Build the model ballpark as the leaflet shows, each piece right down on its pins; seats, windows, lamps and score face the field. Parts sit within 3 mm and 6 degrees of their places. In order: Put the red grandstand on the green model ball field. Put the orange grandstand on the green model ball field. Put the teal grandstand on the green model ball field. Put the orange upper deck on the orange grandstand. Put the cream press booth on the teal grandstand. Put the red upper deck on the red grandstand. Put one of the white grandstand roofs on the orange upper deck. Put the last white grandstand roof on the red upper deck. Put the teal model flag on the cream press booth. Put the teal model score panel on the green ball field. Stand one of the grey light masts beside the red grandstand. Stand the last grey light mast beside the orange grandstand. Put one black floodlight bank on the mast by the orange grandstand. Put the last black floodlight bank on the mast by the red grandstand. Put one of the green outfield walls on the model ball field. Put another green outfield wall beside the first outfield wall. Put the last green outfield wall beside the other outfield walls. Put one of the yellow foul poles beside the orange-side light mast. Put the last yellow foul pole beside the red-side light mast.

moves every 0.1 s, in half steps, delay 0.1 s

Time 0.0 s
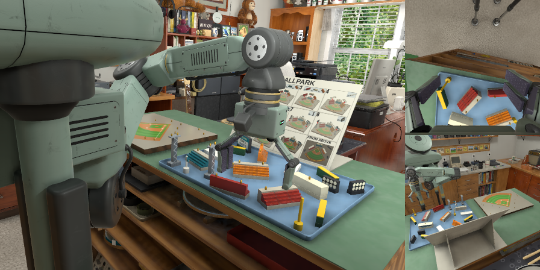C516 R531557385500600500418500557120e462517441

hold
R500494500
R500480500e500482500
R500468500e500466500
R500464500e500460500
R500474500e500470500
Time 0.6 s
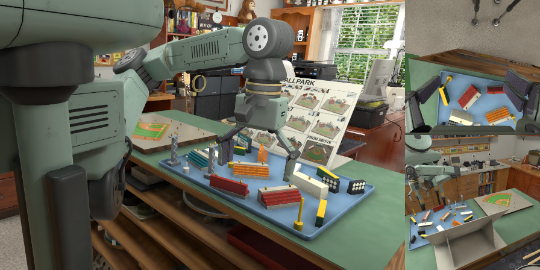C516 R531552385500600500418500557120e462513440

R500488500
hold
hold
hold
hold
B501502499
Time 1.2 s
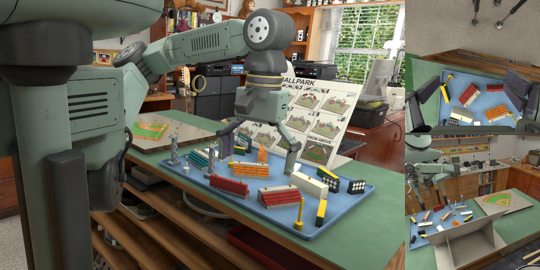C516 R531550385500600500418500557120e462509440

B503506498
B506511495
B509517493
B511522491
B513527489
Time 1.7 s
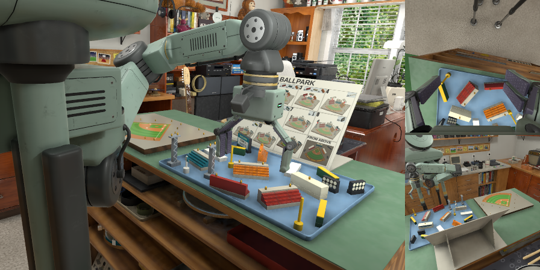C516 R529550389500600500419500559120e461509446

B516531487
B518535485
B520538484
B521541483
B523543482
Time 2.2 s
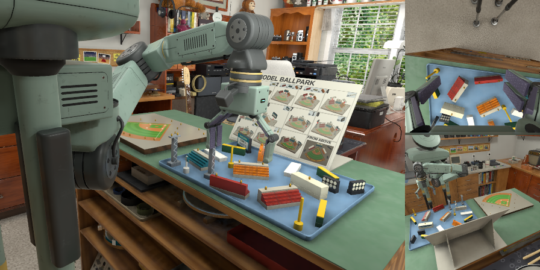C516 R523549402500600500422500563120e459509463

B523543482
B523543482
B522543482
B522542482
B521540483
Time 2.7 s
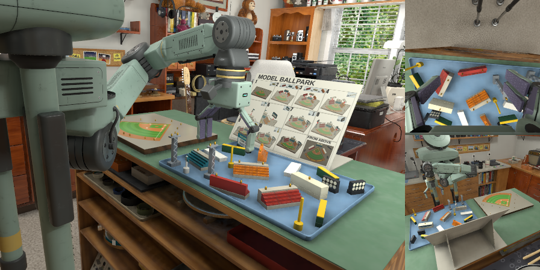C516 R518550417500600500426500568120e458509479

B520537484
B518535485
B516531487
B514527489
B512522491
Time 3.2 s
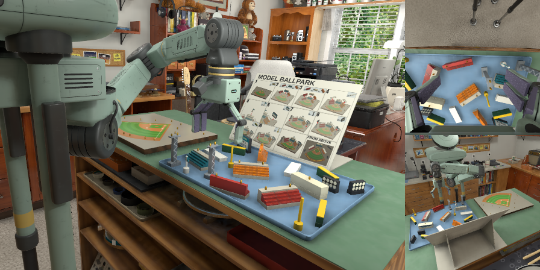C516 R514549431500600500430500571120e457509497

B508517493
B506512495
B503507497
hold
hold
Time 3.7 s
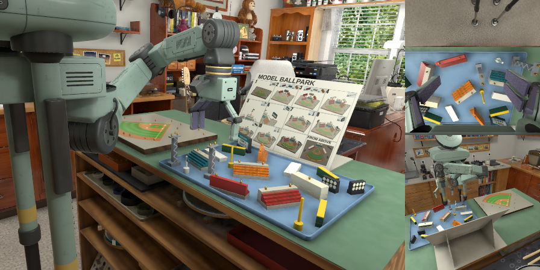C516 R513550436500600500431500573120e457509504

hold
hold
hold
R511496494500492500496
R526496486500480500500
R543506474500466500500e545492482
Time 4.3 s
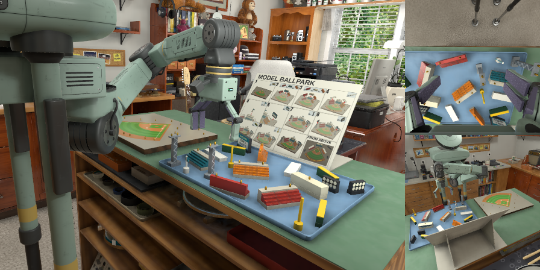C516 R513549435500600500430500571120e458509503

R556518467500454500500e563500478
R564528463500448500500e574512475
R567534461500444498500e574512472
R569538458500444498500e576520471
R569538460500444498500e571520468
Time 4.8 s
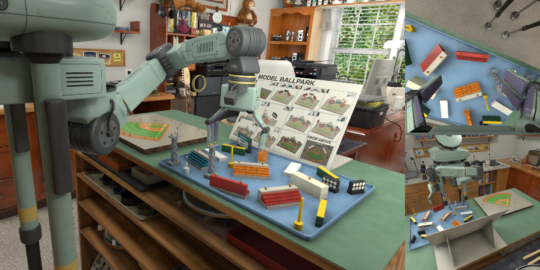C516 R528554427499600500407499537116e474509497

R571540460500444498500e575532467
R569540460500444498500e568528465
R565540461500446498500e555514463
R560540464500450498500
R545534474500464498500
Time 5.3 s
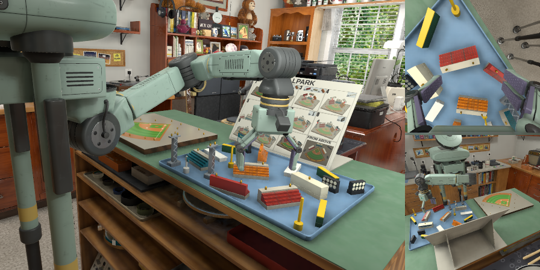C516 R547566415499600500401499483116e494514485

R531526483500476498500
R516514490500488498500
hold
R502500500500500498500
R500500500
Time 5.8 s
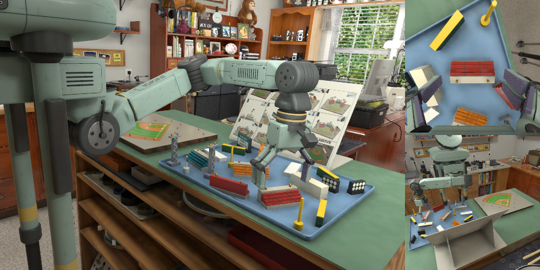C516 R553570412500600500405500468116e497515483

hold
hold
R498512502
R499524504500498500500
R500536502
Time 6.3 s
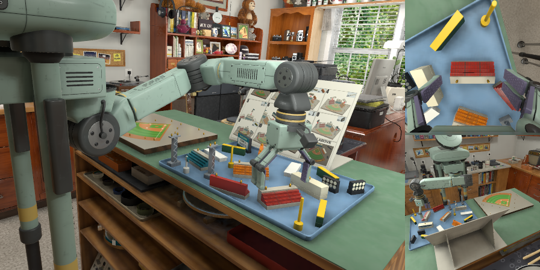C516 R553571412500600500405500468116e497515483

R500540502
R500534500
R500522500
R500512500
hold
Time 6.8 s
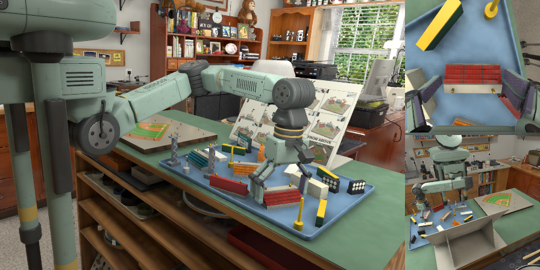C516 R553580412500600500406500467116e498519484

hold
hold
R500500500500500500477
hold
hold
hold
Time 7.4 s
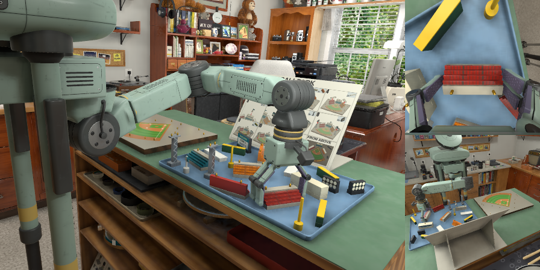C516 R553580412500600500406500467109e498519484

hold
hold
hold
hold
R500486500500500500490
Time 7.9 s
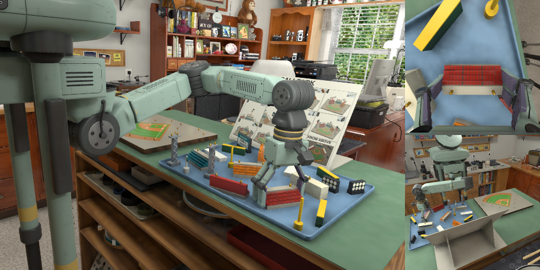C516 R553580412500600500406500467100e498519484

R500462500
R497428505
R494394510
R484376522500502500500
R474370541500504500500
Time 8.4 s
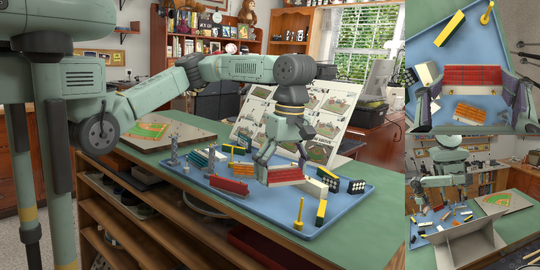C516 R552563414500600500405500467100e496513484

R459394564500504500500
R442428591500506502500
R431470607500508502500
R427500616500508502500
R424516621500506502500
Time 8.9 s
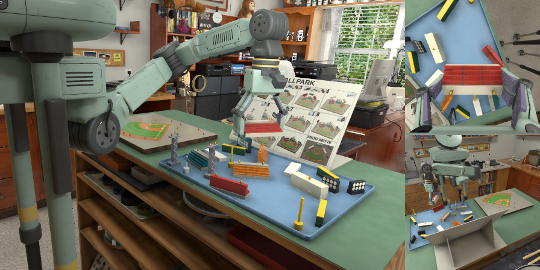C516 R538544435501600499404501473100e478507494

R424520619502506502500
R426520619502508502500e381528547
R422520622500508502500e372522534
R422520620500508502500e365510519
R422520622500508502500e367510509
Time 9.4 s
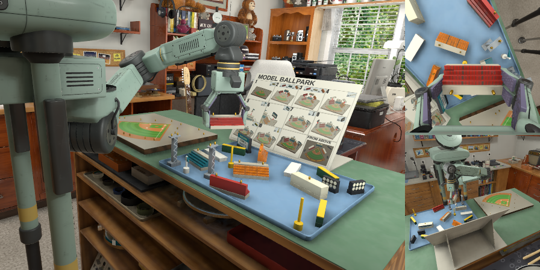C516 R519548466501600499402501479100e448515509

R422520622500508502500e370500494
R424520619500506502500e383508489
R422518620502506502500e391500479
R422518620502508502500e403508478
R424518619502508502500e414500472
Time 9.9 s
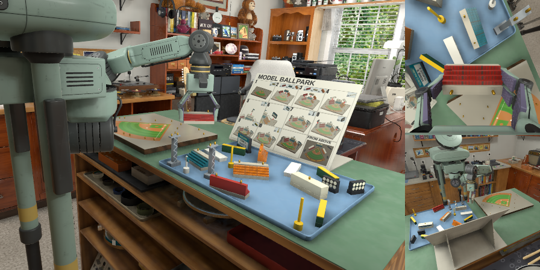C516 R499553497500600499401500486100e415518508

R424520621502508500500e427508475
R424518619502506500500e440512478
R424518619502506500500e452498476
R424520621502508502500e463502481
R426518619502508502500e476516493
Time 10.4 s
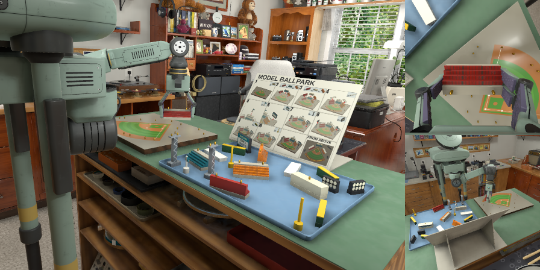C516 R479558528500600499400500493100e397519502

R426520619502508502500e486524501
R422520622500506500500e494508499
R424520621502506500500e502492498
R426518619504508501500e511498506
R427520616504508501500e522512516
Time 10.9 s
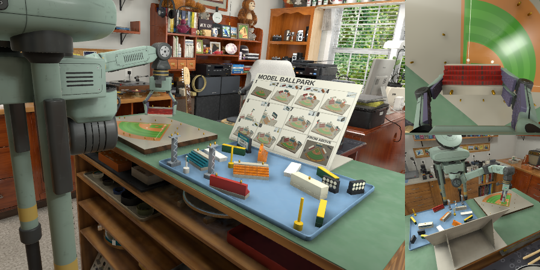C516 R460563559501600499400501500100e394522501

R427526616502506502500
R439530595502506502500
R461532564
R480526537
R494514518
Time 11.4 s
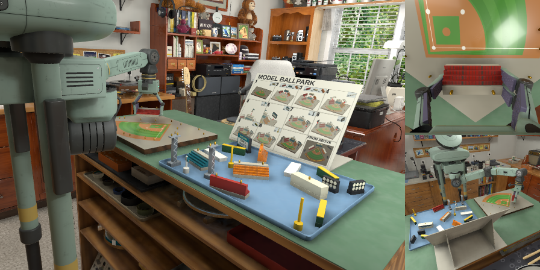C516 R444570583501600499400501505100e401526505

hold
hold
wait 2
R500502500500502500500
R500506502
R500510502
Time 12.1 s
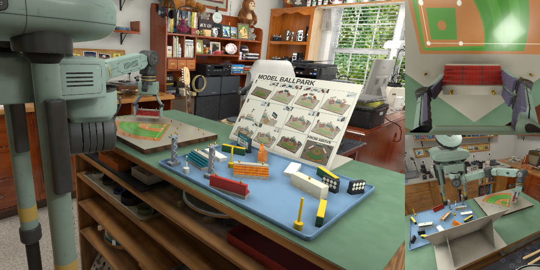C516 R444571584500600500400500505100e401527506

R500512500
R500512500
R500510500
R500510500
R500510500
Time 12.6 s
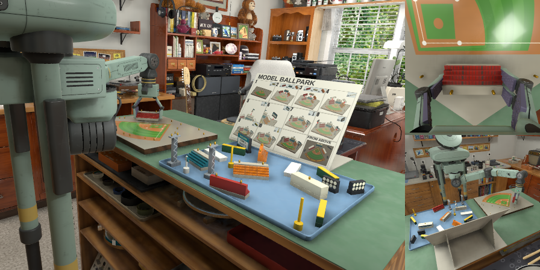C516 R444574584500600500400500506100e401529506

R500508500
R500504500
hold
hold
R500500500
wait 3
R500500500500500500516
hold
